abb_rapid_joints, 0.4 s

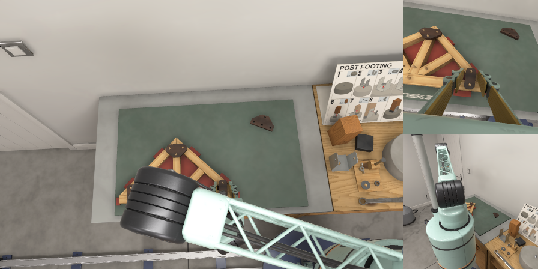R joints -70 67 136 50 -47 31, 385 437 74, 58 -3 -81, -5 -100 0, 46. Torso joints 340. Base. Camera 152 489 1408, 33 1 -94, -7 -100 -4
MoveAbsJ [-70.5,67.2,135.9,49.6,-47.1,30.9], vmax, fine, tool0;
g_MoveTo 46.2;
Set_torso [339.6];
Set_base [0.0,0.0,0.0];

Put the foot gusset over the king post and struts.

MoveAbsJ [-70.9,65.9,136.8,50.1,-46.8,30.7], vmax, fine, tool0;
g_MoveTo 49.2;
